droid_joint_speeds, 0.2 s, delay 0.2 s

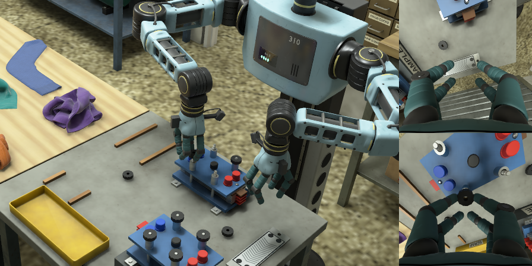R joints 90 22 -94 96 -91 87 -167, 449 -28 126, 0 -1 -100, 48 88 0, 23, tips 18 -19 131, 19 20 131, -19 11 128, -19 -11 128. L joints 81 59 -80 115 -93 94 -143, 432 223 145, 0 0 -100, -95 33 0, 39, tips 18 28 131, 19 -28 131, -19 -27 131, -19 27 131. Torso joints 741. Base. Camera 1442 819 1125, -63 -52 -58, -68 73 9

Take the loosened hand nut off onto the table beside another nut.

[0.00, 0.12, -0.05, -0.30, 0.03, -0.03, 1.51, 0.92, 0.000, 0.000, 0.000, 0.000, -0.008, -0.003, 0.000, -0.007, -0.002, 0.000, 0.007, -0.002, 0.05, -0.55, -0.11, 0.19, -0.02, 0.01, -0.40, 0.65, 0.000, 0.000, 0.000, 0.000, 0.000, 0.000, 0.000, 0.000, 0.000, 0.000, 0.000, 0.000, 0.017, 0.000, 0.000, 0.00]
